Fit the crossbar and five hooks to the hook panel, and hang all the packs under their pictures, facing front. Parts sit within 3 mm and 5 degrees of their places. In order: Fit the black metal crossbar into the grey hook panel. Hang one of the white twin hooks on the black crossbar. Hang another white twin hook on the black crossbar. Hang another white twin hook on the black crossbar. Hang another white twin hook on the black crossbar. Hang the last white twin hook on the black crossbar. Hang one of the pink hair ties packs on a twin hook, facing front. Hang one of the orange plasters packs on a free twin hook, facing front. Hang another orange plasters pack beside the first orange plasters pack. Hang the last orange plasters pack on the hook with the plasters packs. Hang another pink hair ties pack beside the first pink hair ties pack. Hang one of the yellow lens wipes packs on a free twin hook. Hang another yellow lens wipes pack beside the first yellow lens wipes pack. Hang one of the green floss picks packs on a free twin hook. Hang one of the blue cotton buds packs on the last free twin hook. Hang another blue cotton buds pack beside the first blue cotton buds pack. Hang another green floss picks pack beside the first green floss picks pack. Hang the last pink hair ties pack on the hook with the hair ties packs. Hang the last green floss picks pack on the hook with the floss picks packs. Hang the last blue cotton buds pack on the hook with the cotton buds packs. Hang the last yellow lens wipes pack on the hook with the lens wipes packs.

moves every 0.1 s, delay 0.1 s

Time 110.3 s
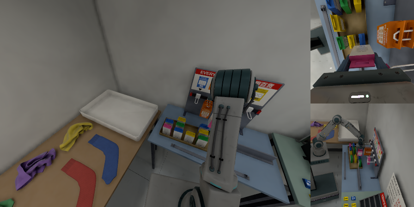C542 R609647373495600503548499588065e560542318

R523502490501532500500
R522502489501533500500
R522502490501533500500
R521502490501533500500
R521501490501533500500
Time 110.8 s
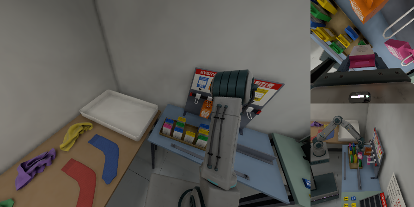C542 R621648368498600507589499545065e561544320

R521501490501532500500
R522501490501532500500
R522502491501532500500
R523502497501531500500
R523501505501529500500
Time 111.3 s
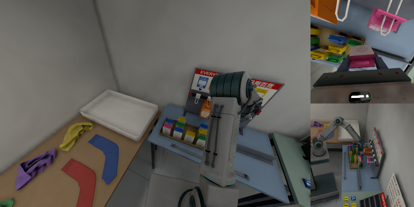C542 R632649363502600509599500488065e563547323

R521501516500522500500
R518501525500515500500
R513501525501509499500
R510501520501506499500
R505500510
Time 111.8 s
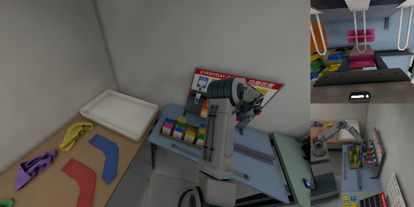C542 R642649373505600508590499457065e567557331

hold
hold
hold
R502500505
R505500509
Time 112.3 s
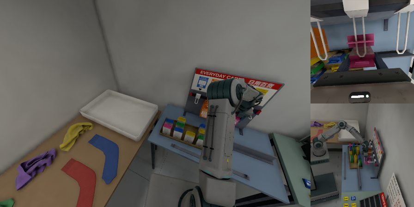C542 R643649374505600509590499456065e567558331

R506500511
R506501512
R506502513
R506503512
R505504511
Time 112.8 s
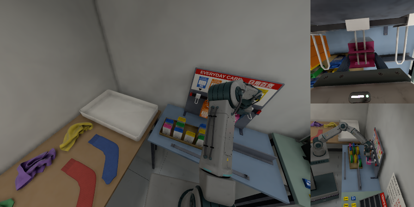C542 R646650381505600508590499456065e571564334

R504504509
R503503505
hold
hold
hold
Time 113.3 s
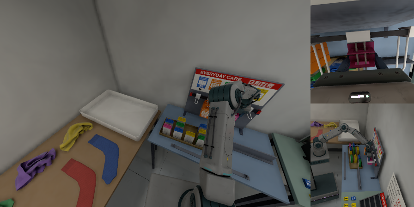C542 R647651383505600509590499456065e573566335

R500500500500500501514
hold
R500500500
hold
hold
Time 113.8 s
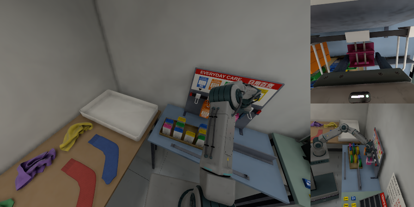C542 R647651383504600509590500456079e573566335

hold
hold
hold
hold
hold
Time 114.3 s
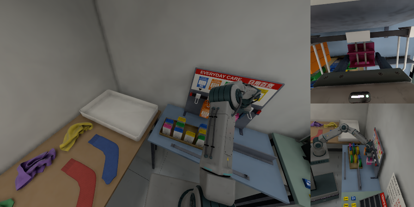C542 R647651384504600509590500456079e573566335

R498490495
R495480490
R492468483e485478489
R489466477
R481474468499500500500
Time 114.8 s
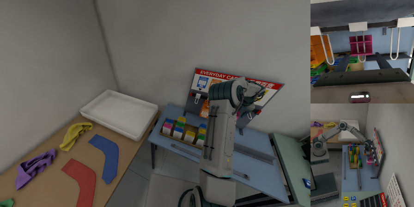C542 R645641378504600509590500456079e570560332

R472487462498500500494
R459502470496500502500
R449511484494500503500
R444516494492499504500
R442517497492499504500
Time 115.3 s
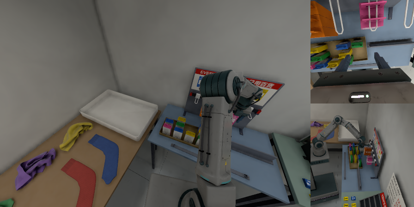C542 R625639365502600503590500457073e555547324

R443517497492499503500
R443516497492500503500
R443515497492500504500
R443516497492499504500
R444517497492499504500
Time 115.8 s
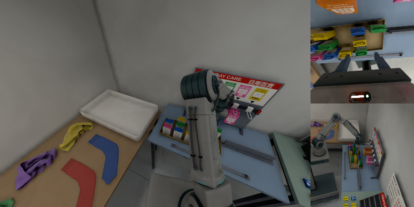C542 R592649364495599487591499458073e536547324

R445519497493499504500
R455526498494500503500
R468532498495500503500
R483531499
R494524500
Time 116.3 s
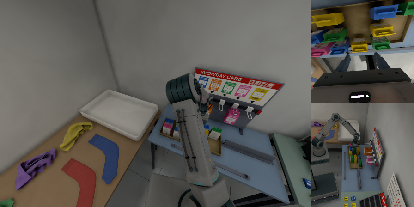C542 R572663363490597477591500459073e527553327

R499513500
hold
R500500500
hold
hold
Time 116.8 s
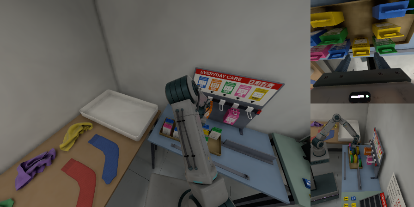C542 R571666363490597478591500459073e527555329

hold
R499507499
R497516498500501500500
R496522497
R496523497
R497523496
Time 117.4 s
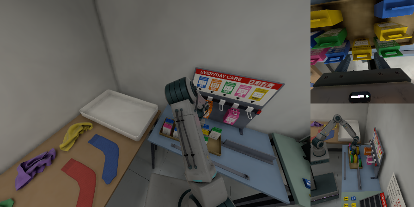C542 R570674362490597478591500458073e527558332

R498521497
R499518497
R500514498
R500508498
hold
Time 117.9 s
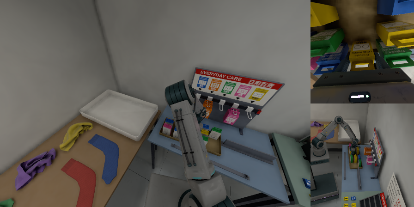C542 R569682360489597478591500458073e528563334

R500500500
R500500500500500500489
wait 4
R500500500500500500496
hold
hold
R500489501
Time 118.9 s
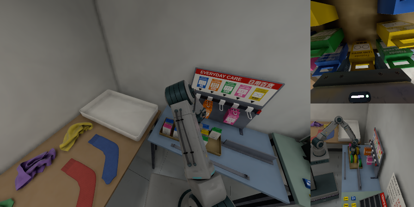C542 R569683360490597478591500458065e528563335

R500477501500499500500
R500463500500494500500
R500453499500489500500
R501445499500483500500
R504444499500478500500
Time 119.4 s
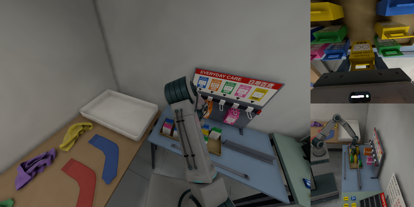C542 R569669360491597477594500465065e526554328

R511448499500473500500
R519455498499469500500
R530470497499466500500
R538484496500466500500
R544495496500466500500
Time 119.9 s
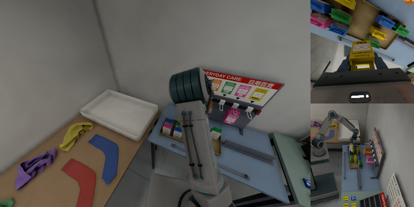C542 R577644359503597476599500515065e529541315

R547500495500466500500
R547503495500465500500
R546503496500465500500
R545502496500466500500
R544502496500466500500
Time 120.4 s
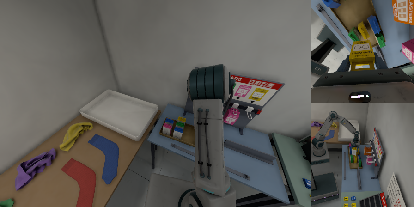C542 R601644357517597483571500570065e541538314

R542502496500466500500
R541502497500465500500
R539502497500465500500
R538502497500466500500
R536501497500466500500
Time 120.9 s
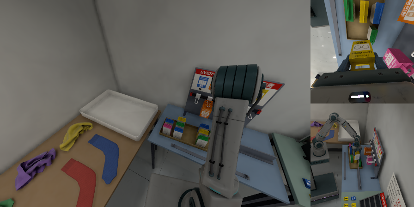C542 R625645355524597497511501599065e560535309

R535501498501465500500
R535502498501465500500
R535502497500466500500
R535502497500466500500
R534502498500465500500
